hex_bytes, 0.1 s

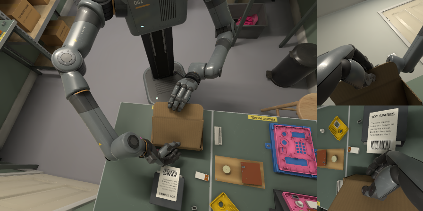R -7 630 56, 80 44 41, -9 76 -64, 30, tips 17 24 123, 26 70 124, 6 70 125, -15 72 121. L -15 527 204, -49 24 -84, 4 97 26, 0, tips 17 -40 123, 24 -55 125, 6 -53 124, -13 -51 121. Base. Camera 1523, -12 92 36, 99 13 0

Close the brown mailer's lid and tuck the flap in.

80080080080C80380CAF780080080080080080080080080080080080080783E7F58E980285DFFF8008008007FA8107FF800800800800800800800800800
